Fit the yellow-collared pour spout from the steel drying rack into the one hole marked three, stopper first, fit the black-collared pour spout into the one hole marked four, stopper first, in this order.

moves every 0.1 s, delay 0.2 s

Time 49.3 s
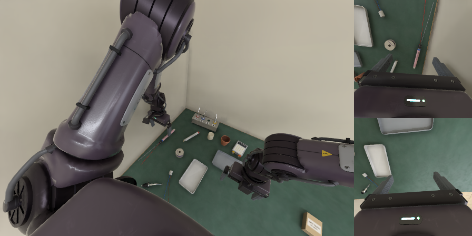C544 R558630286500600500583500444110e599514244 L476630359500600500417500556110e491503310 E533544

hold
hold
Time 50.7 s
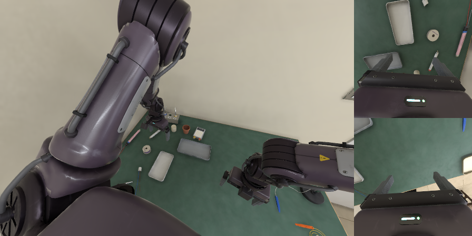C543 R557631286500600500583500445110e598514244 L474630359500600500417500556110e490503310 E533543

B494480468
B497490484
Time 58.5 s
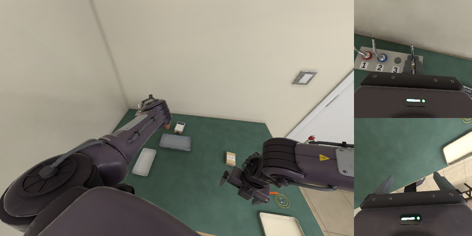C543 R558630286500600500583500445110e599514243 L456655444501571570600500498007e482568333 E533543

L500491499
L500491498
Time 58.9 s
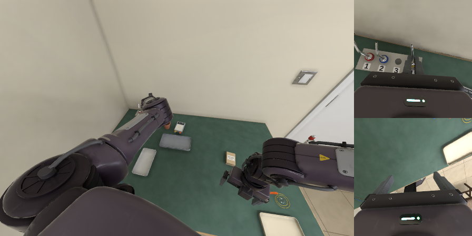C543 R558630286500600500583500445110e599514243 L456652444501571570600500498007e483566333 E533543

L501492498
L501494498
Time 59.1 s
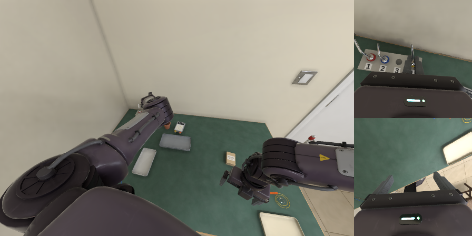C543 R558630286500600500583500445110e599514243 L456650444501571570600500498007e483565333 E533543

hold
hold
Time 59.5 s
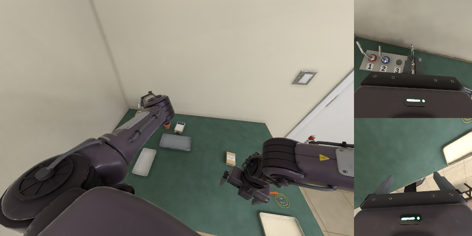C543 R558630286500600500583500445110e599514243 L457649444501571570600500498007e484564333 E533543

L498486499
L491486499
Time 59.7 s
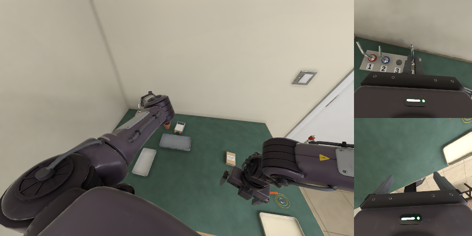C543 R558630286500600500583500445110e599514243 L456647444501571571600500498007e484563333 E533543

L482490499
L476495500500500499500
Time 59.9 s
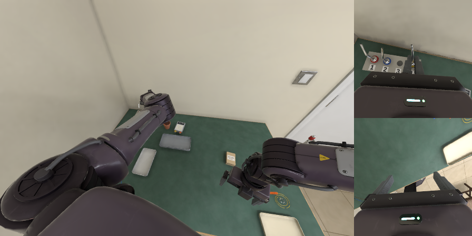C543 R558630286500600500583500445110e599514243 L455645444501571571600500498007e484562333 E533543

L476499501
L483503500
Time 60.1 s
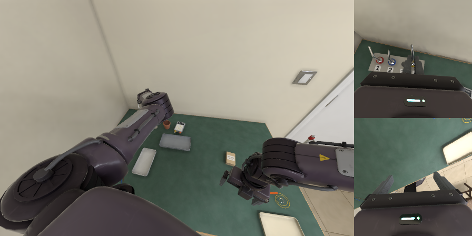C543 R558630286500600500583500445110e599514244 L450644445501571570600500498007e481562335 E533543

L492506499
L499505498
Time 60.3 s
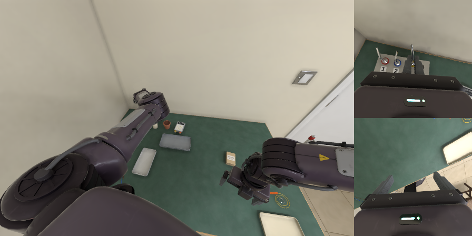C543 R558630286500600500583500445110e600514243 L446645445502571570600499498007e478563335 E533543

L500503498
L501501498
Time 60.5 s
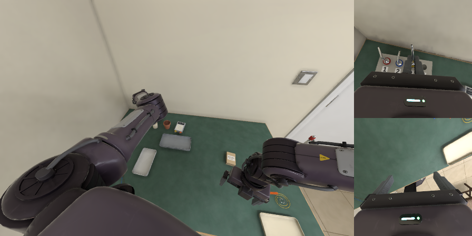C543 R558630286500600500583500445110e600514243 L445647445502571570600499498007e477564335 E533543

L500500498
hold
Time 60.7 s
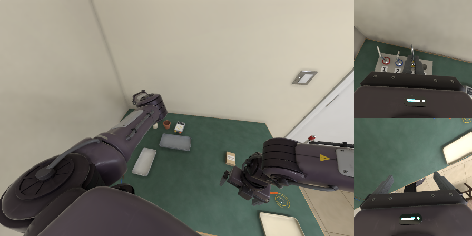C543 R558630286500600500583500445110e599514243 L445647445502571570600500498007e477564335 E533543

hold
hold
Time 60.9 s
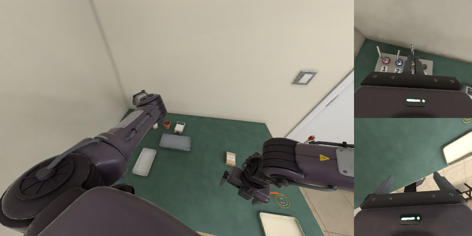C543 R558630286500600500583500445110e599514243 L445647445502571570600499498007e477564335 E533543

L500499498
L501501498
L500503498
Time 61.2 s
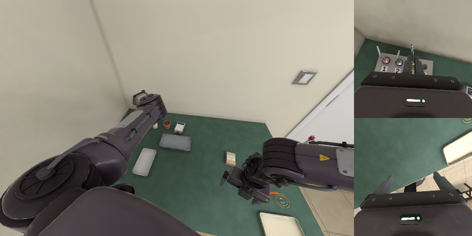C543 R558630286500600500583500445110e599514243 L445648445502571570600499498007e477564335 E533543

L500503498
L500503498
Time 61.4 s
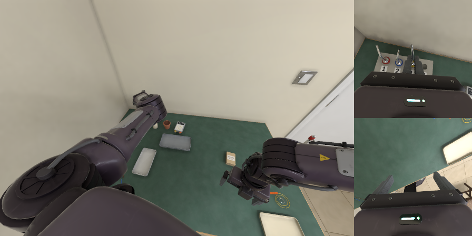C543 R558630286500600500583500445110e599514243 L445649445502571570600500498007e476565335 E533543

L501503498
L501503498
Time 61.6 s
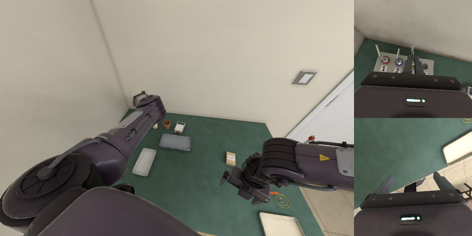C543 R558630286500600500583500445110e599514243 L445650445502571570600499498007e476566335 E533543

L501503498
L500504498
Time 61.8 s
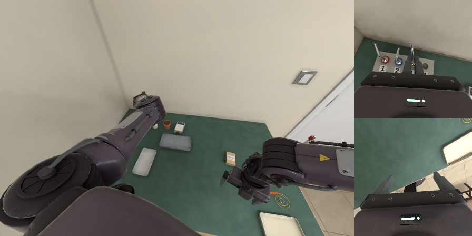C543 R558630286500600500583500445110e599514243 L445651445502571570600499498007e476566335 E533543

L500504498
L500503498
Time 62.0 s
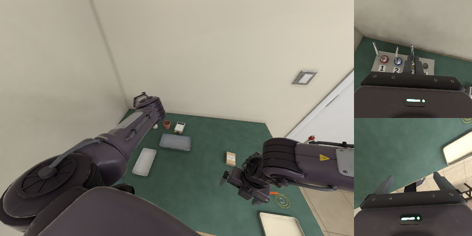C543 R558630286500600500583500445110e599514243 L445652445502571570600499498007e475567335 E533543

L500503499
L500503498
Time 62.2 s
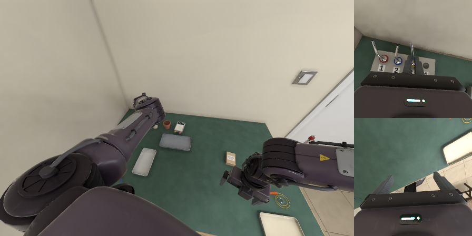C543 R558630286500600500583500445110e599514243 L445653445502571570600500498007e475568335 E533543

L500504498
L501504498
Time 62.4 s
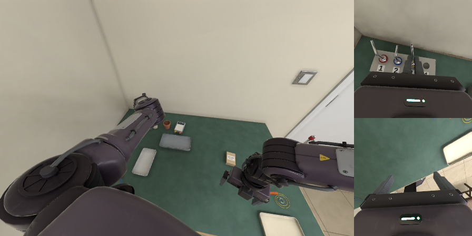C543 R558630286500600500583500445110e599514243 L445654445502571570600499498007e474569335 E533543

L501503498
L500502498
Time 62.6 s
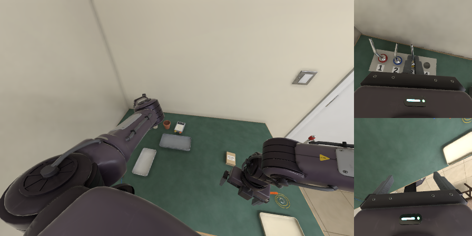C543 R558630286500600500583500445110e599514243 L445655445502571570600499498007e474570335 E533543

hold
hold
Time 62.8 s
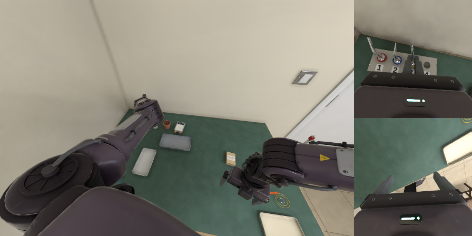C543 R558630286500600500583500445110e599514243 L445656445502571571600499498007e473570335 E533543

hold
L500500498500500500521
hold
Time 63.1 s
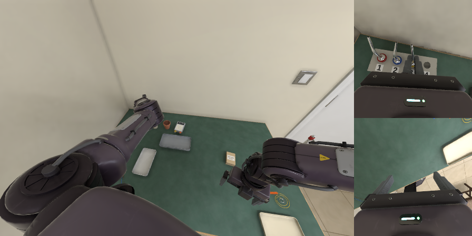C543 R558630286500600500583500445110e599514244 L445656445502571571600499498007e473570335 E533543

hold
hold
hold
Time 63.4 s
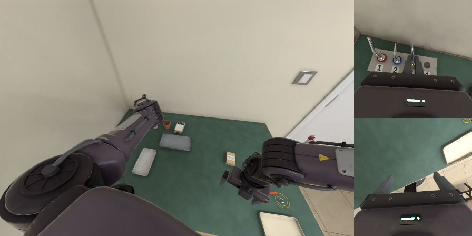C543 R558630286500600500583500445110e599514244 L445656445502571571600499498018e473570335 E533543

hold
hold
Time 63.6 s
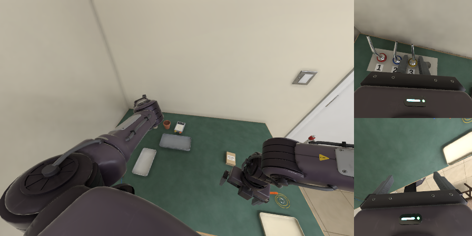C543 R558630286500600500583500445110e599514243 L445657445502571571600499498028e473570335 E533543

hold
hold
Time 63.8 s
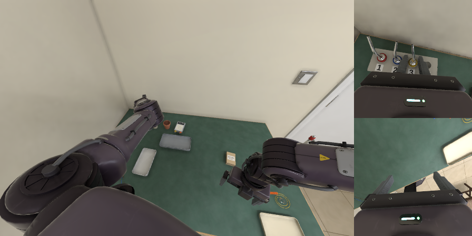C543 R558630286500600500583500445110e599514243 L445656445502571571600499498028e473570335 E533543

L500494492
L500488484
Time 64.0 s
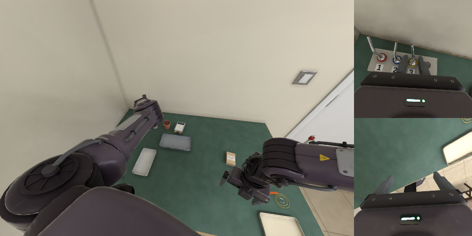C543 R558630286500600500583500445110e599514243 L445656445502571571600499498028e473570335 E533543

L501481478
L501477475500500501509
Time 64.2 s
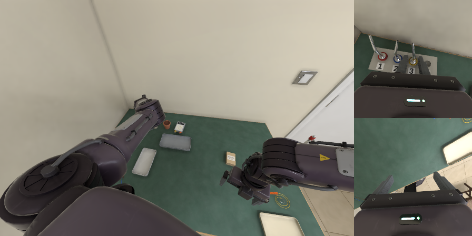C543 R558630286500600500583500445110e600514243 L445654442502571571600499498028e478568334 E533543

L500470473
L499465470499500500512e524474492
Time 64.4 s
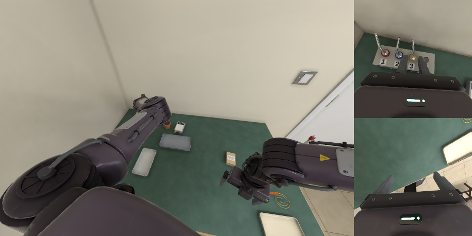C543 R558630286500600500583500445110e599514243 L445649437501571571600500498028e484564333 E533543

L495470463496503502500e520477492
L490479455493506506500
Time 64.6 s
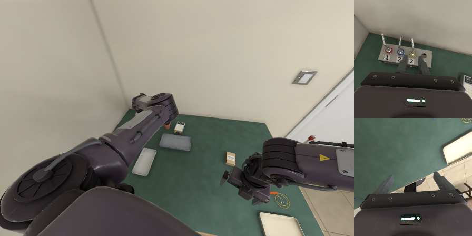C543 R558630286500600500583500445110e599514243 L445642431501571571600500498028e490558331 E533543

L486490450491508508500
L485498448489509509500
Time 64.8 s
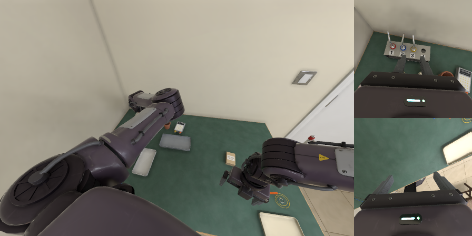C543 R558630286500600500583500445110e599514244 L442638421501574567600504494040e495555329 E533543

L483502447488509509500
L483503447488510509500
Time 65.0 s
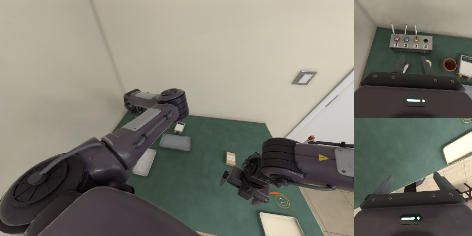C543 R558630286500600500583500445110e599514244 L438637408499580560598512485040e497555327 E533543

L483503447488510510500
L482503446488510510500e505508496
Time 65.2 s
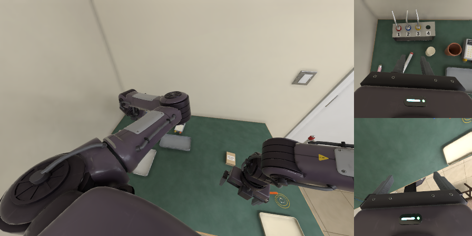C543 R558630286500600500583500445110e599514244 L435638399498584554597516479040e499557325 E533543

L483504446487510510500e501507497
L482505447487510509500
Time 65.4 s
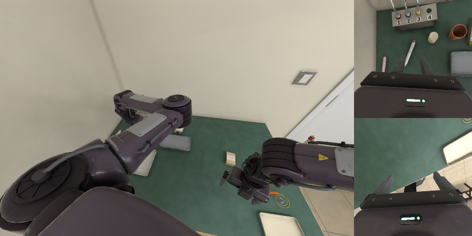C543 R558630286500600500583500445110e599514244 L430638385495589546592522468040e500559324 E533543

L482506447488510509500
L482507446488510508500e500501500
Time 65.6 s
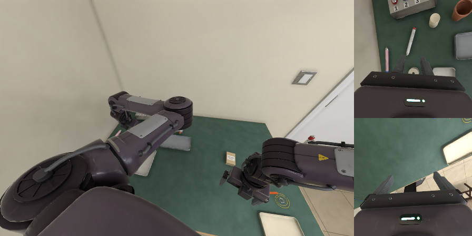C543 R558630286500600500583500445110e599514244 L426639374491592538588525460040e501561324 E533543

L483508447487511506500e494488507
L483509447486511504500e489490510
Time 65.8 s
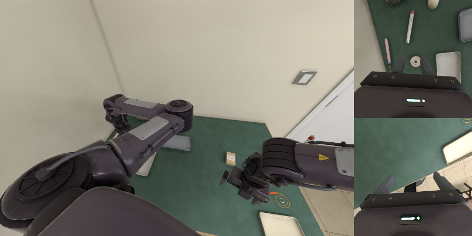C543 R558631286500600500583500445110e599515244 L423641363488594531583526451040e501562323 E533543

L483510447486511504500e488494509
L484510448487511504500e490497507
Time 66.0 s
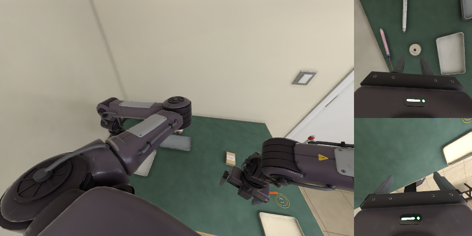C543 R558630286500600500583500445110e599514244 L420643354488596524579524443040e498559326 E533543

L484511447487511503500
L484511447487511503500
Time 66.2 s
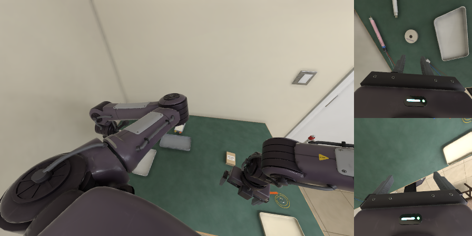C543 R558630286500600500583500445110e599514244 L416645343487598516573520435040e496558328 E533543

L483512448487511504500e491513503
L484512450487511504500e491509503
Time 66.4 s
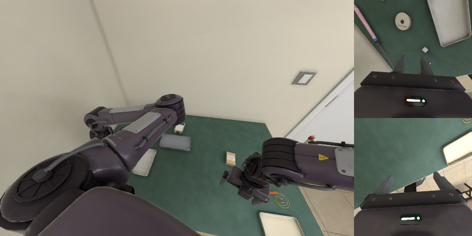C543 R558630286500600500583500445110e599514244 L411649329485599505565514425040e493563329 E533543

L485511452488510503500e492513502
L486509456489509503500
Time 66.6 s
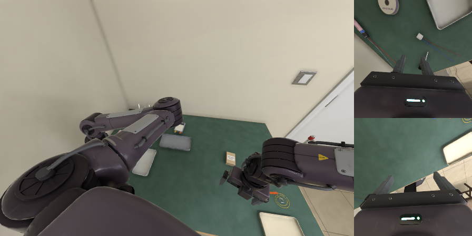C543 R558631286500600500583500445110e599514244 L408652319482598497558508419040e491564330 E533543

L489507466492507503500
L493505477494505502500
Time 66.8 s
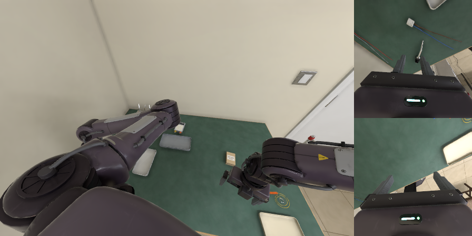C543 R558631286500600500583500445110e599515244 L405653311480598492554504416040e489569330 E533543

L496502486
L498501492498501500500
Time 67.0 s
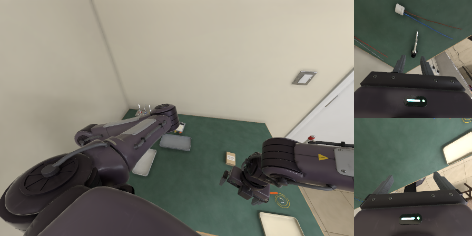C543 R558630286500600500583500445110e599515244 L404655307478597489550501413040e489572329 E533543

L499500496
L500500497
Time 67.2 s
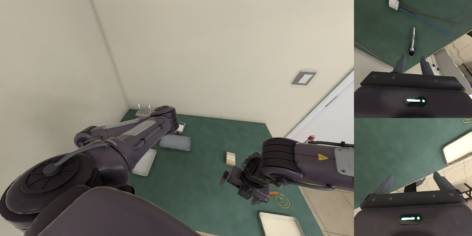C543 R558631286500600500583500445110e599515244 L403655305478597487549500413040e488573329 E533543

L500499498
hold
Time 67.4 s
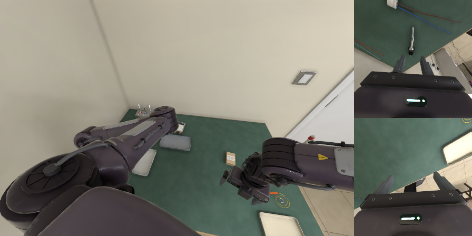C543 R558631286500600500583500445110e599515244 L403655304478597487549500413040e488573329 E533543

hold
hold
L500503499498501503500
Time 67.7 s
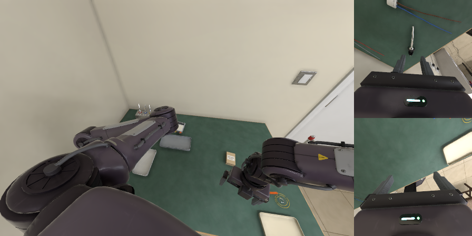C543 R558631286500600500583500445110e599515244 L403655304478597487549500413040e488573329 E533543

L500508500497501507497
L501513501494501511500
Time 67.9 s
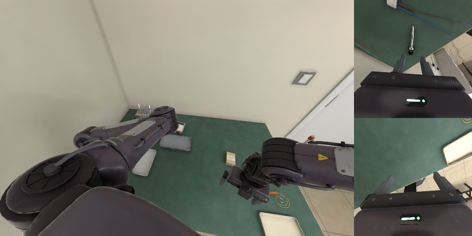C543 R558631286500600500583500445110e600515244 L403656304476596486549499413040e490573328 E533543

L501517501492501514500
L501518501492501515496
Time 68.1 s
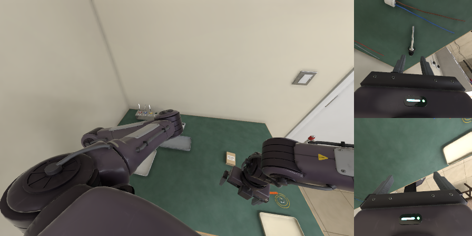C543 R558631286500600500583500445110e599515244 L403660305466592481548499412037e496576323 E533543

L500517501493502515500
L500516501495502510500
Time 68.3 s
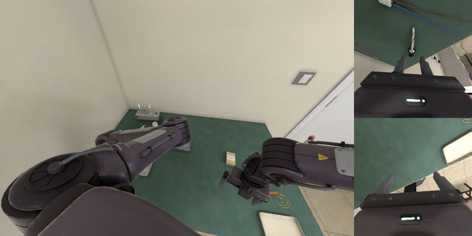C543 R558631286500600500583500445110e599515244 L403663305459588477548499412034e502579317 E533543

L501515501498501505500
L501514500
